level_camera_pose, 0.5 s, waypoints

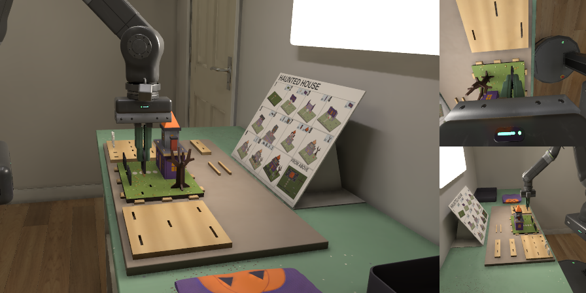R -151 248 828, 0 100 0, -95 0 -31, 3. Base. Camera 366, 1 26 97, 100 -4 0
R462562457500600500405500469003 B500500500

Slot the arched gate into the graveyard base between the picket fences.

R444564491500600500405500469000
